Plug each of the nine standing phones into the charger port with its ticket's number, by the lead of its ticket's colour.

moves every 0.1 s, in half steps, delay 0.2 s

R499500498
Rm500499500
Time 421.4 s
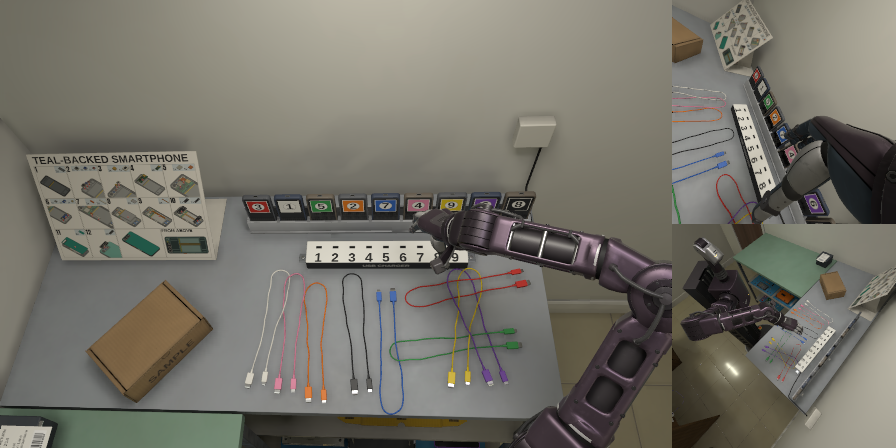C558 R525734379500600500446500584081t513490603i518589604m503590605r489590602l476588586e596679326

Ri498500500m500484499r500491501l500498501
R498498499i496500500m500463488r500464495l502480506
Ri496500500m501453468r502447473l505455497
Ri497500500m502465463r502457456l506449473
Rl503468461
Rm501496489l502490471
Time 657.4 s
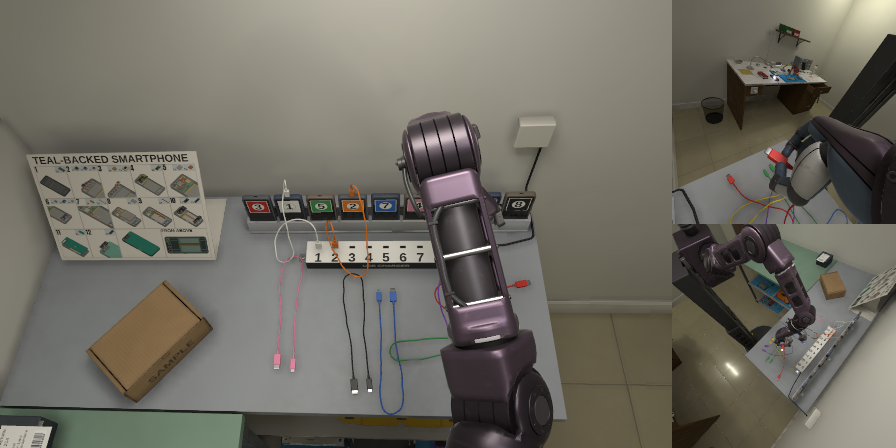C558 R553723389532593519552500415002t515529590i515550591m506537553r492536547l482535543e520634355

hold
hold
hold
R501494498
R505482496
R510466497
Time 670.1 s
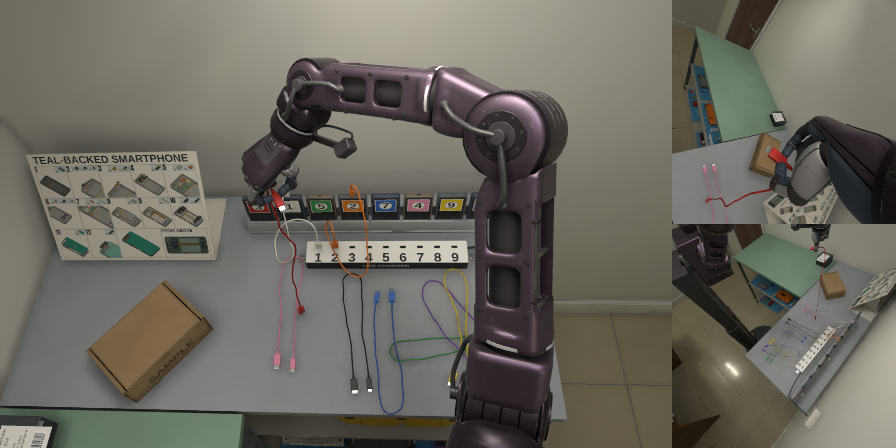C558 R462669366496600505415499448003t515529590i515550591m506538553r492536548l482535543e536612343

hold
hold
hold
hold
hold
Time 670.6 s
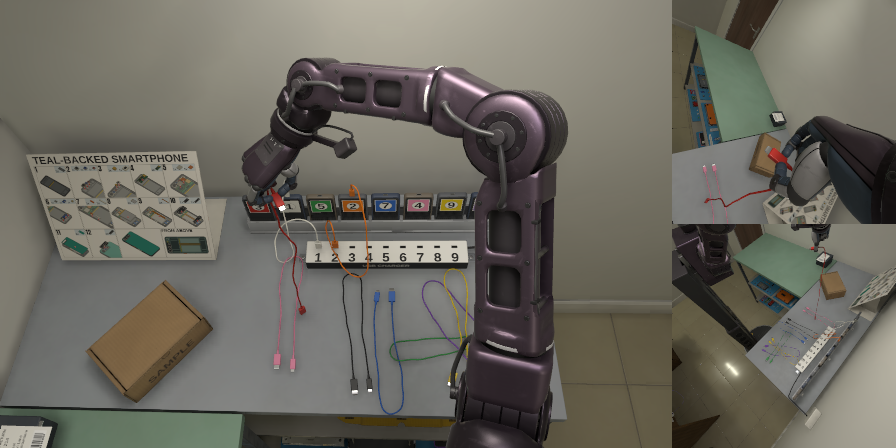C558 R462669366496600505415499448003t515529590i515550591m506538553r492536548l482535543e536612343

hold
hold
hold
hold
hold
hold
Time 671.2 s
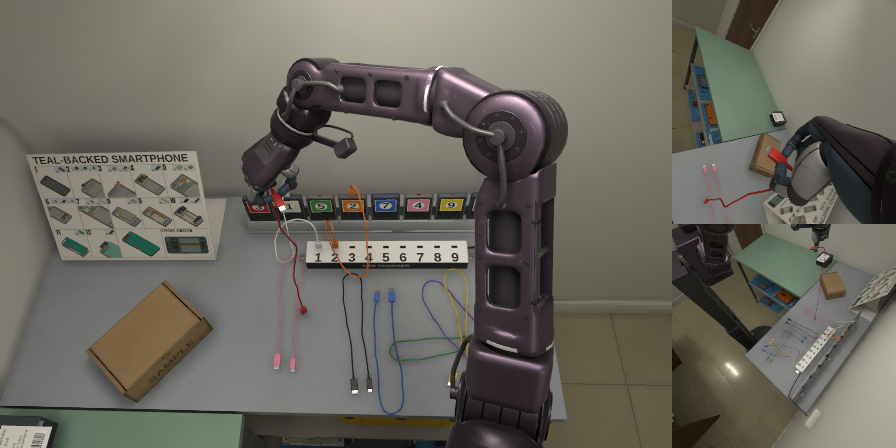C558 R462669366496600505415499448003t515529590i515550591m506538553r492536548l482535543e536612343

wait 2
R511498488e518502503
R526498477e540504502
R550500459502502499500e572506497
R565504453508504500500t501505498i501495497e587502484
R555520467520508502500t501506498i501494497r500500499e575498479
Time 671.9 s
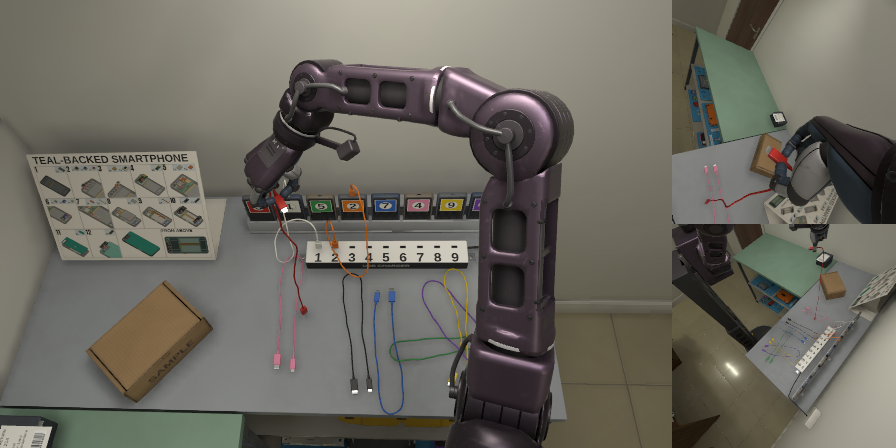C558 R464669364496600505415499448003t515529590i515550591m506538553r492536548l482535543e540612343

R530538489529512506500t501507497i501493496e549496481
R508556512531514507500t501508496i502492496e519494488
R496570528531514507500t501509496i502491496e496494495
R489580545525512505500t501510495i502490495e475506514
R485584555520510504500e464522532
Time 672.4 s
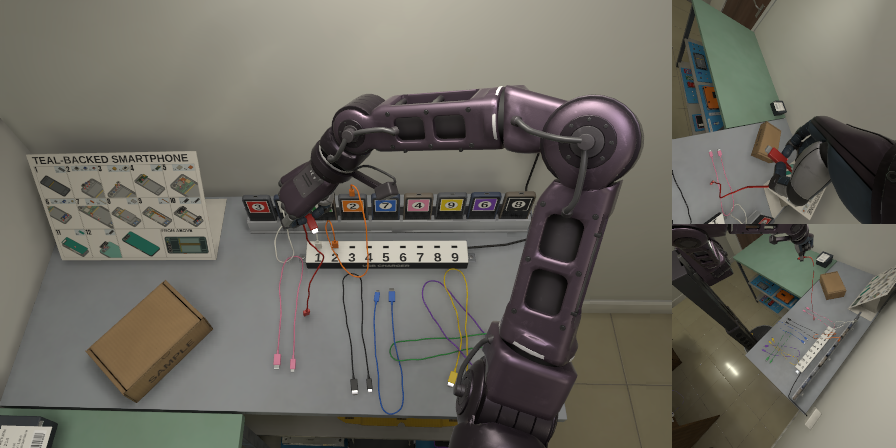C558 R474676360494597522411505455003t516529590i515550591m506538553r492536547l482535543e554612339

R486584563520508504500e459528538
R488578564523510506500t501511495
R495560558529512506500
R498540549533516506500
R502524541536516508500
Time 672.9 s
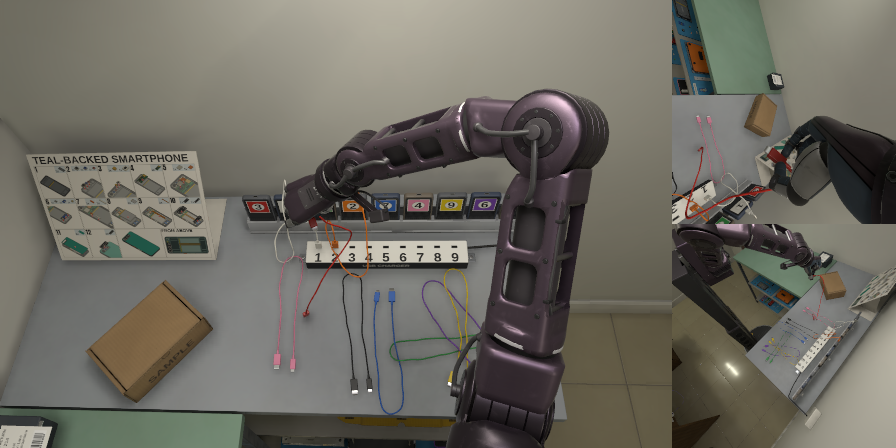C558 R472695374493591540407508464002t516529590i516550591m506538553r492536547l482535543e546615344

R503522537536516508500
R504522541536516508500t500509495i501491495e434498495
R503524543536516508500t500506497i500494497e439510504
R505522544536516510500t500505498i500495498e450522515
R505522542536516510500i501495497e456532522
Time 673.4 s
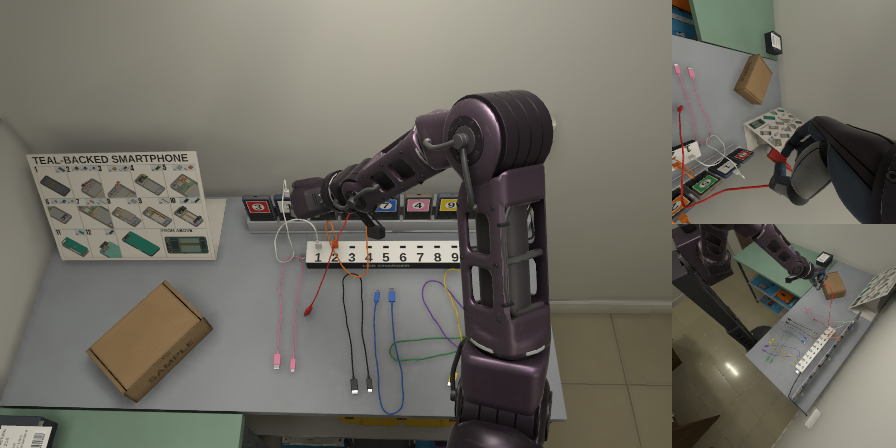C558 R472703386495576565403511479002t516529591i515550592m506538553r492536547l482535543e530612342

R504522539536516508500e469542528
R504522539536516508500e477552534
R505522536534516508500e489556539
R504520534531514507500e500558540
R504514528525512505500e508550533
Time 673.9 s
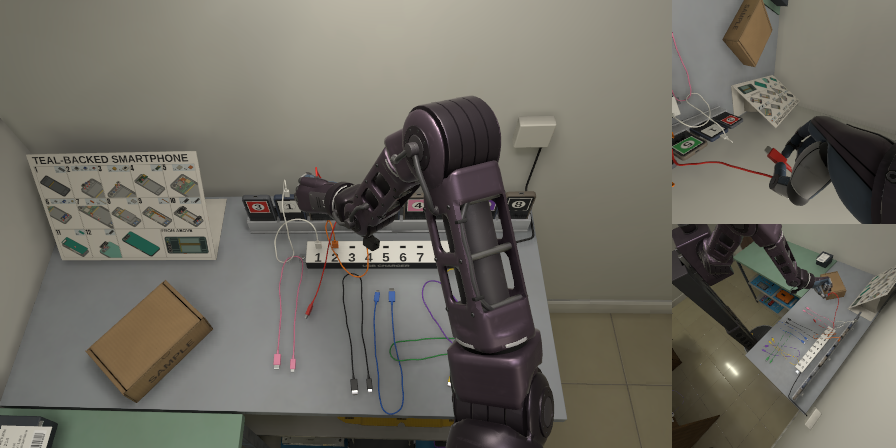C558 R474708398501553585400508496003t515529591i515550591m506538553r492536547l482535543e520620348

R503508518518508503500e509538522
R502502506
R499500498504500501500
R499498496
hold
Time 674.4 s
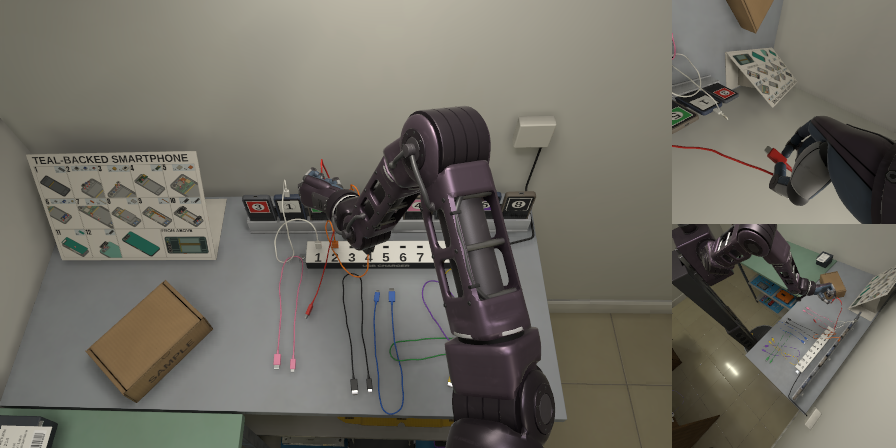C558 R475711405507537593400504506003t515529591i515550591m506538553r492536547l482535543e521630354

hold
hold
hold
B501500500
B508502500
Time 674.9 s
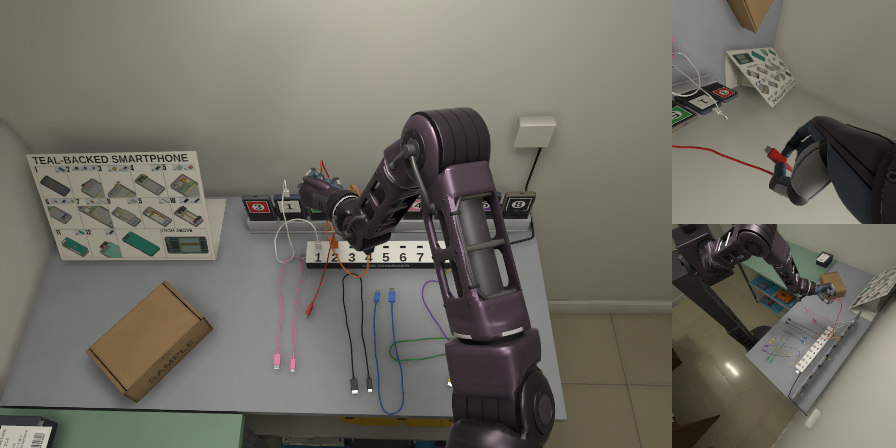C558 R475711405506537593400504505003t515529591i515550591m506538553r492536547l482535543e521630354

B521505500
B534508500
B545511500
B553513500
B559514500
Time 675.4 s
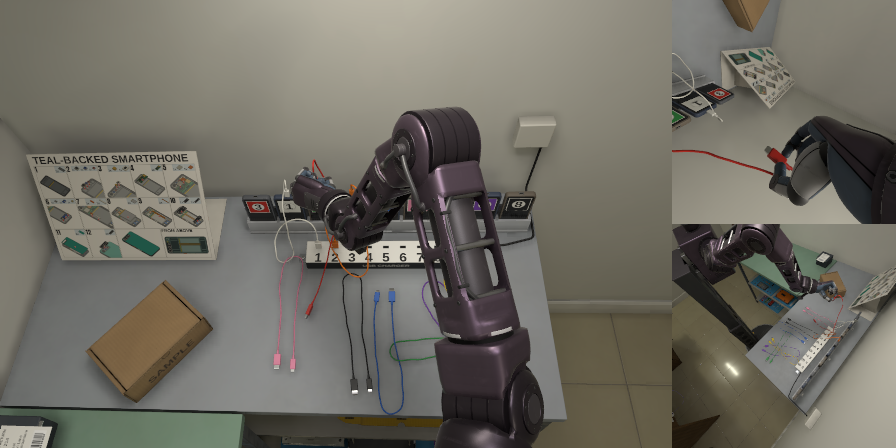C558 R469710405506537593400503505003t515529591i515550591m506538553r492536547l482535543e513630355

B557513500
B554512500
B547511500
B537509500
B524506501
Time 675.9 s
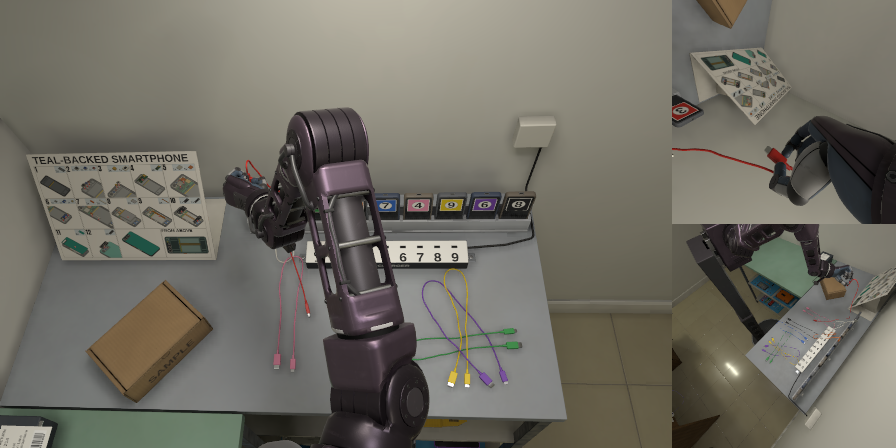C558 R437711407506537593400504505003t515529591i515550591m506538553r492536547l482535543e484630357

hold
hold
hold
hold
hold
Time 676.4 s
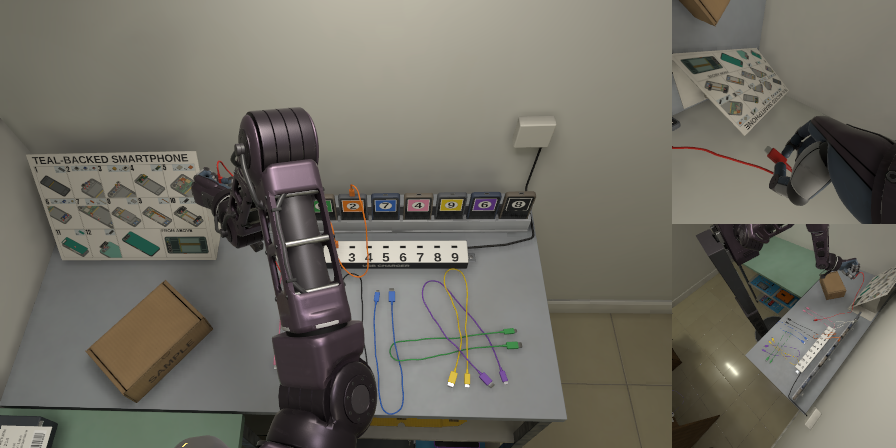C558 R425711408506537593400504505003t515529591i515550591m506538553r492536547l482535543e472630358

hold
hold
hold
hold
hold
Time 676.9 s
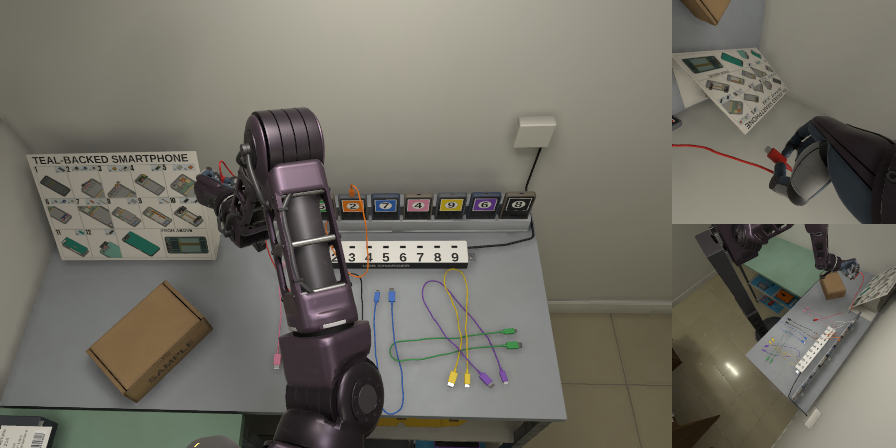C558 R426711408506537593400504505003t515529591i515550591m506538553r492536547l482535543e472630358

hold
hold
R499502496
R499510496e501512502
R501522498e500526500
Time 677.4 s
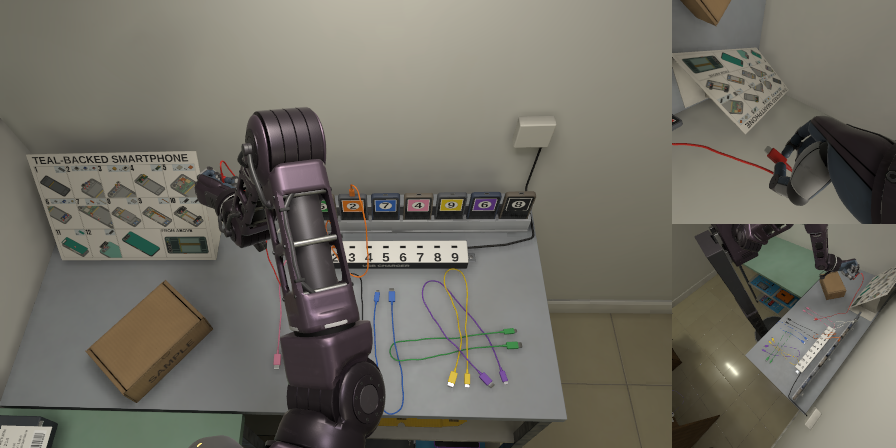C558 R426711408506537593400504505003t515529591i515550591m506538553r492536547l482535543e472630358

R501536498e502538499
R499546498e502548501
R499556498e502558506
R499554498e502558506
R499550496e501552504
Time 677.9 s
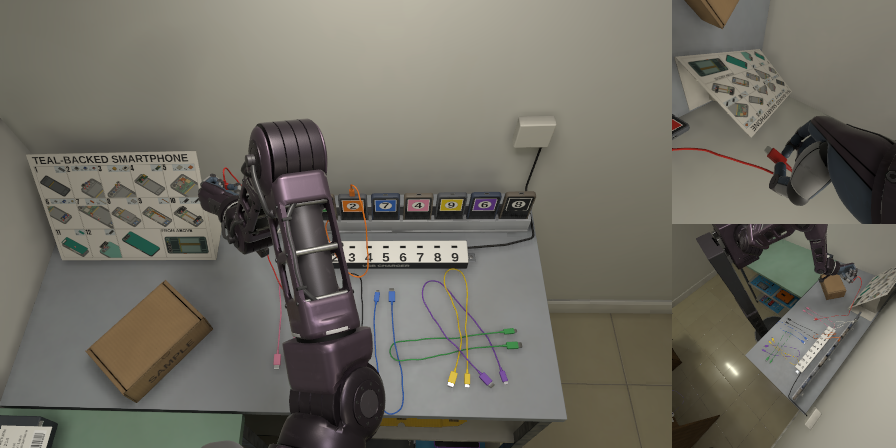C558 R426718408506537593400504505003t515529591i515550591m506538553r492536547l482535543e472637358

R499544496t500505497i501496498e501546502
R501542498e500544500
R501542498e502546499
R501544498e502548499
R501546498e502550501
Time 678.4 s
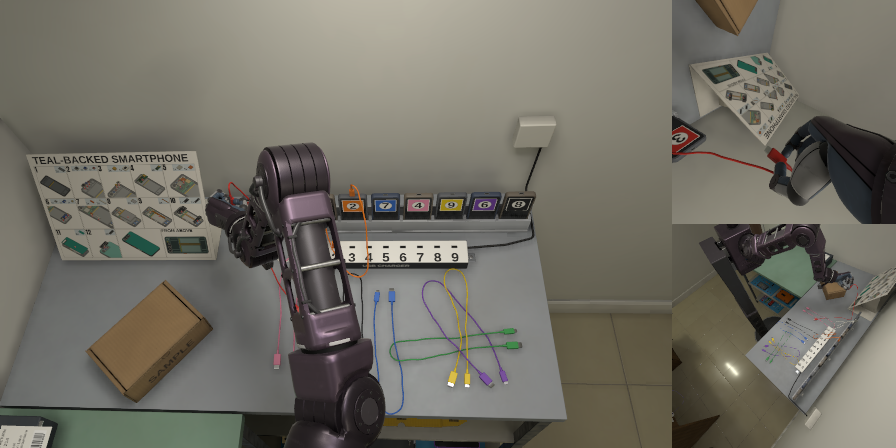C558 R426729408506537593400504505003t515529590i515550591m506538553r492536547l482535543e472649359

R499546498e501550502
R499542498e502544499
R499544496e500548500
R501546496e502548501
R501546498e501548502
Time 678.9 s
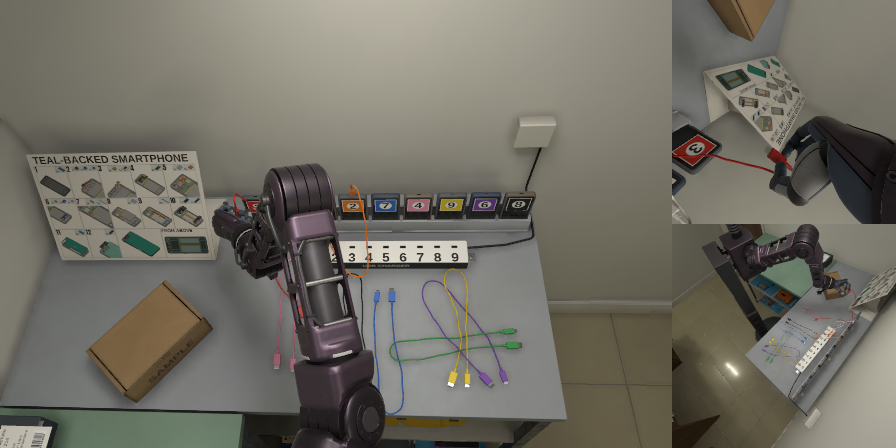C558 R426741408506537593400504505003t515529590i515550591m506538553r492536547l482535543e472661358

R501544498e502546501
R499542498e502546499
R499540498e502544499
R499534498e501538498
R499524498e501528496
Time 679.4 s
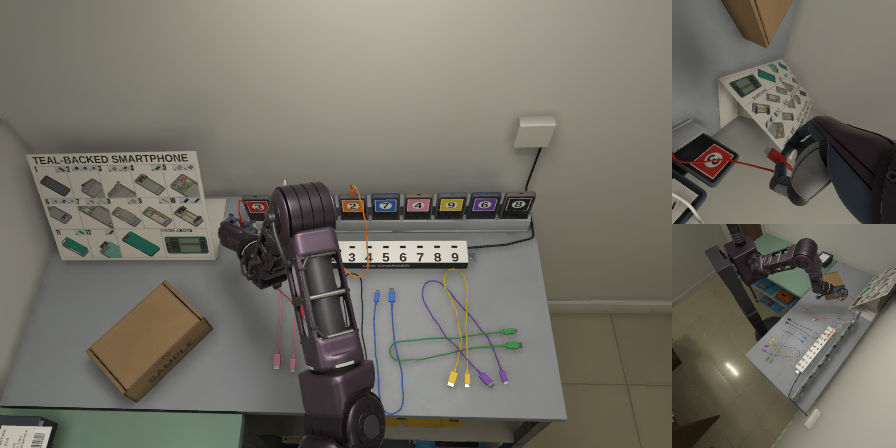C558 R426753408506537593400504505003t515529590i515550591m506538553r492536547l482535543e472672358

hold
hold
hold
hold
hold
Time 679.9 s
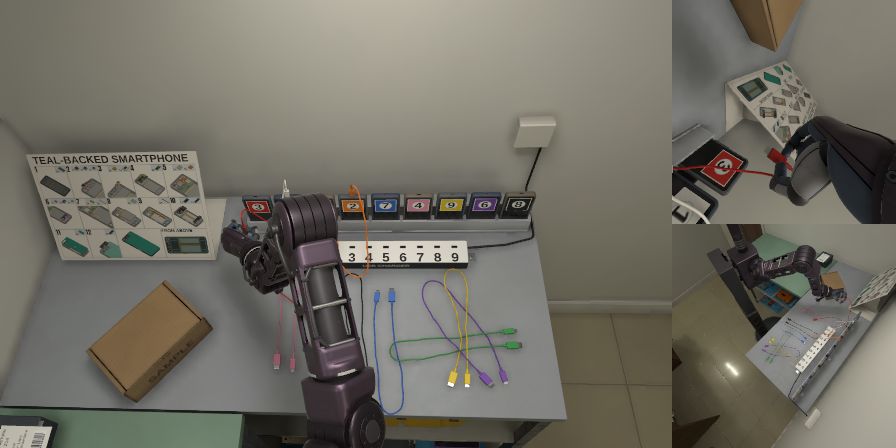C558 R426758408506537593400504505003t515529590i515550591m506538553r492536547l482535543e472677358

hold
R500500508
R501500525
R502500547
R504500568e514520512
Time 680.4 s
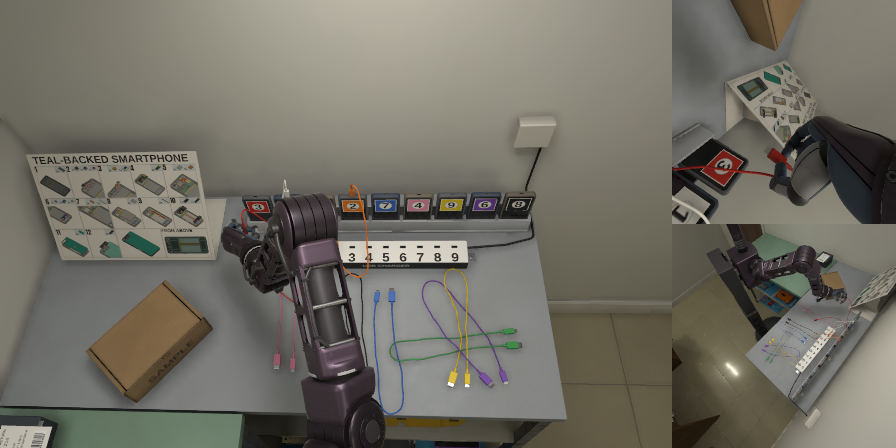C558 R426758409506537593400504505003t515529590i515550591m506538553r492536547l482535543e472677358

R504500582e513528515
R502502589i501495498e514538519
R502510587t500507497i501494497e513548521
R503518577t500508496i501493496e511554522
R502518556t501509496i501492496e507546517
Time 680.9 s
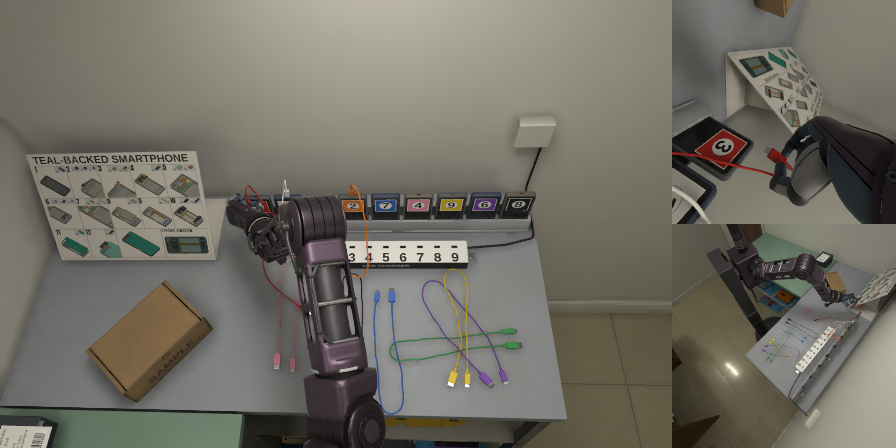C558 R427758428506537593400504505003t515529590i516550592m506538553r492536547l482535543e475683361

R503512537t501510495i501491495
R501504516t501509496i501492496
Rt501505497i501495497
Ri501495498
hold
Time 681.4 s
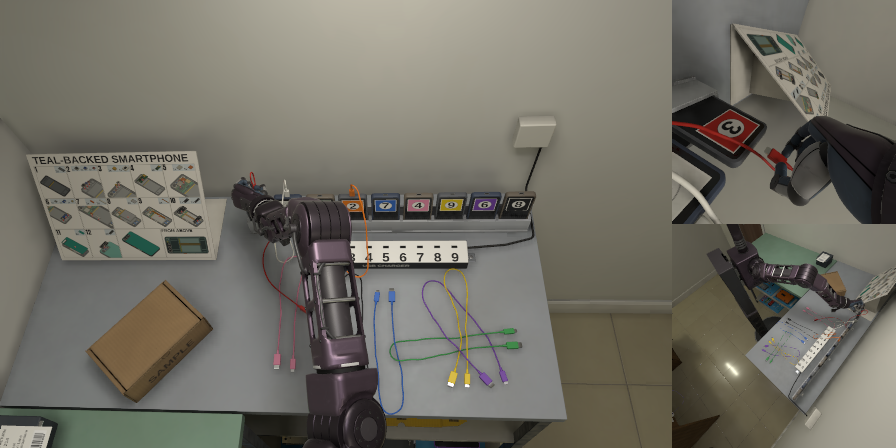C558 R427762439506537593400504505002t515529590i515550592m506538553r492536547l482535543e477692364

Rt500505498
hold
R499500496504500501500
R499502496509500501500
R501504496511500501500
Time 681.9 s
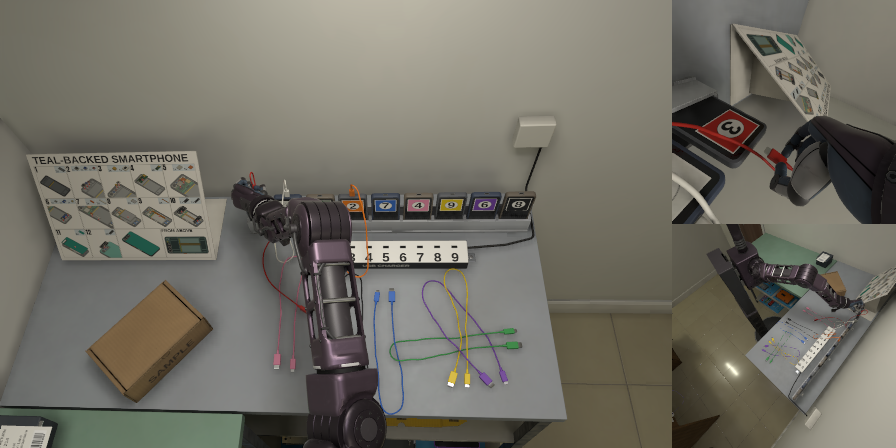C558 R427762439506537593400504505003t515529590i515550592m506538553r492536547l482535543e477692364

R501502496510500499500
R501502496508500500500
R499502496511500501500
R501502496511502501500
R501504498511502501500
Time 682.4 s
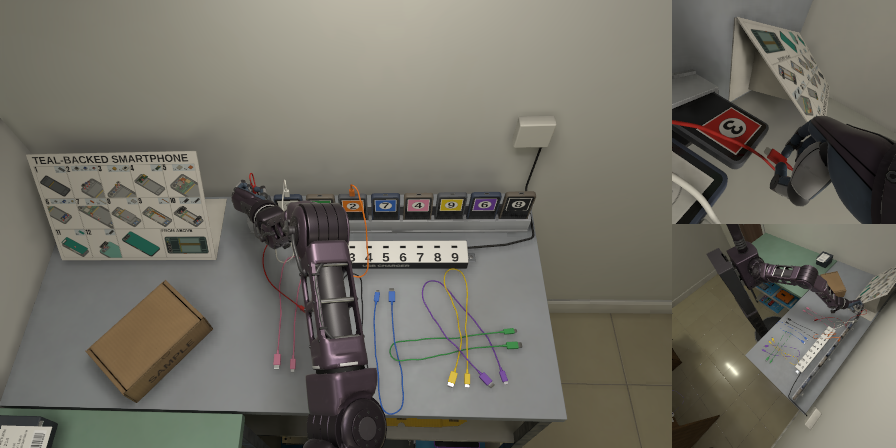C558 R427762438506529595400503505003t515529590i515550592m506538553r492536547l482535543e476694365

R501502496509500501500
R501502496511500501500
R501502496510500499500
R501504498510500499500
R499502498511500501500e487512500
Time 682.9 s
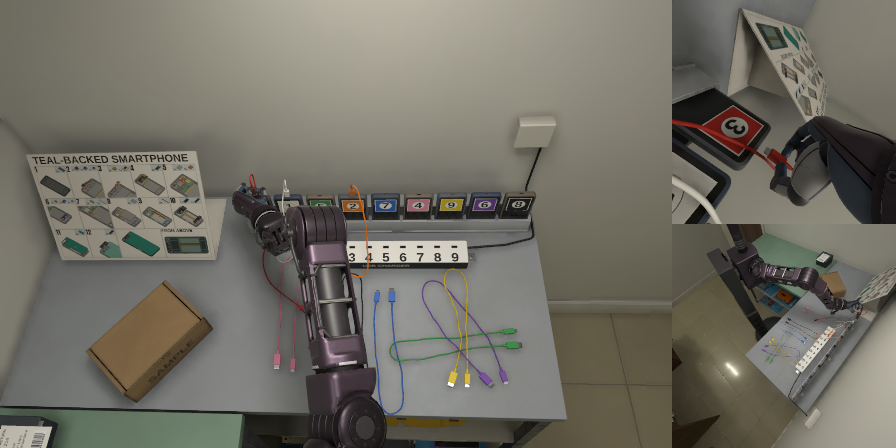C558 R427763438507521598400502506003t515529590i515550592m506538553r492536547l482535543e475697365

R501502496511502501500
R501502496508502500500
R499502496508500500500
R499502496509500501500
R501502496509500501500
